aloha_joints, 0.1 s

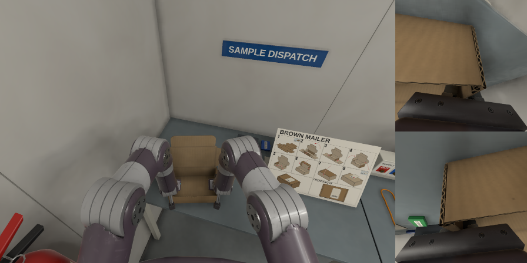R joints -18 62 20 92 17 -27 -3, 530 -70 26, 55 3 -84, -6 100 0, 13. L joints -10 51 40 84 26 -31 -15, 519 158 32, 56 12 -82, -6 99 11, 19. Torso joints 773. Base. Camera 21 4 873, 72 3 -69, 4 -100 0
[-0.175, 0.882, 0.701, 1.473, 0.446, -0.538, -0.255, 0.20, -0.310, 1.087, 0.343, 1.608, 0.302, -0.479, -0.061, 0.14, 0.773, 0.000, 0.000, 0.000]

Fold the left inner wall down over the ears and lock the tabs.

[-0.184, 0.901, 0.687, 1.468, 0.497, -0.542, -0.305, 0.19, -0.311, 1.118, 0.358, 1.589, 0.289, -0.536, -0.050, 0.09, 0.772, 0.000, 0.000, 0.000]
